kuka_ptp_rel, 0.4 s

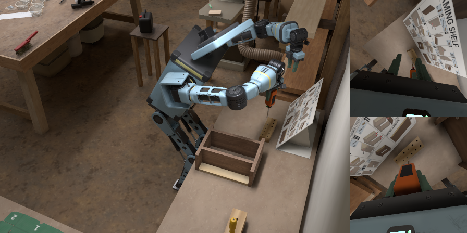R joints 131 11 -89 81 102 -96 -79, 519 -12 1036, 0 -1 -100, -51 -86 1, 42. L joints 140 21 -89 65 106 -107 -89, 586 153 1145, 1 0 -100, 70 -71 1, 38. Torso joints 398. Base. Camera 706 -1589 2312, -33 66 -68, 91 41 -5

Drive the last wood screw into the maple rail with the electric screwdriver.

R: PTP_REL {A1 -0.53, A2 -0.61, A3 -0.14, A4 -0.90, A5 -0.50, A6 0.24, A7 -0.37}
R: GRIP(32.2)
L: PTP_REL {A1 -0.04, A2 -0.02, A3 -0.01, A4 -0.12, A5 -0.03, A6 0.01, A7 -0.11}
